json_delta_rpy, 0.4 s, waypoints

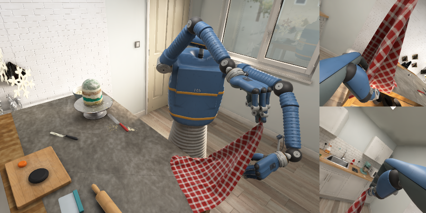R 833 200 465, 48 22 -85, 77 36 53, 0, tips 26 62 199, 30 86 201, 11 72 101, -19 69 90. L 759 195 94, -42 -80 -43, -88 47 0, 34, tips 26 -34 198, 27 -117 200, 11 -70 120, -18 -65 106. Camera 1649 -243 960, -86 -3 -50, -6 100 5

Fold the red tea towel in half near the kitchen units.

{"right": {"position": {"x": 0.2, "y": -0.5, "z": 0.0}, "thumb": {"thumb_x": 2.2, "thumb_y": 29.7, "thumb_z": -11.1}, "index": {"index_x": 4.4, "index_y": -27.1, "index_z": -10.5}, "middle": {"middle_x": 0.1, "middle_y": -0.3, "middle_z": 0.3}, "ring": {"ring_x": 0.0, "ring_y": 0.1, "ring_z": 0.0}}, "left": {"position": {"x": -0.6, "y": 0.6, "z": 0.5}, "thumb": {"thumb_x": 0.2, "thumb_y": 0.1, "thumb_z": 0.1}, "index": {"index_x": -0.2, "index_y": 0.3, "index_z": -0.1}, "middle": {"middle_x": 0.0, "middle_y": -0.2, "middle_z": 0.3}, "ring": {"ring_x": 0.0, "ring_y": 0.0, "ring_z": 0.1}}}
